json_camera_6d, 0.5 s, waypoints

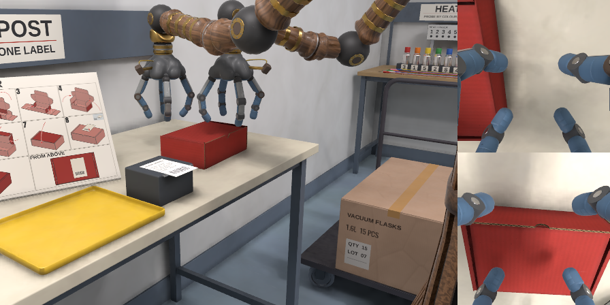R 5 -111 1337, -2 96 30, -95 8 -31, 121, tips 0 -71 179, 69 0 179, 0 70 179, -70 0 179. L -199 -127 1424, 0 96 29, -97 7 -22, 84, tips 0 51 179, 53 0 179, 0 -52 179, -51 0 179. Base. Camera 1264, 0 -96 -29
{"right": {"position": [0.005, -0.111, 1.337], "rotation": [0.315, 0.286, -0.905, -0.949, 0.079, -0.305], "gripper": 0.121, "thumb": [0.000, -0.071, 0.179], "index": [0.069, 0.000, 0.179], "middle": [0.000, 0.070, 0.179], "ring": [-0.070, 0.000, 0.179]}, "left": {"position": [-0.199, -0.127, 1.424], "rotation": [0.233, 0.286, -0.930, -0.973, 0.068, -0.222], "gripper": 0.084, "thumb": [0.000, 0.051, 0.179], "index": [0.053, 0.000, 0.179], "middle": [0.000, -0.052, 0.179], "ring": [-0.051, 0.000, 0.179]}, "base": [0.000, 0.000, 0.000]}

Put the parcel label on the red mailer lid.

{"right": {"position": [0.008, -0.135, 1.372], "rotation": [0.534, 0.253, -0.807, -0.845, 0.135, -0.517], "gripper": 0.082, "thumb": [0.000, -0.052, 0.179], "index": [0.047, 0.000, 0.179], "middle": [0.000, 0.047, 0.179], "ring": [-0.047, 0.000, 0.179]}, "left": {"position": [-0.192, -0.120, 1.343], "rotation": [0.214, 0.397, -0.893, -0.967, -0.046, -0.252], "gripper": 0.048, "thumb": [0.000, 0.034, 0.179], "index": [0.035, 0.000, 0.179], "middle": [0.000, -0.036, 0.179], "ring": [-0.034, 0.000, 0.179]}, "base": [0.000, 0.000, 0.000]}
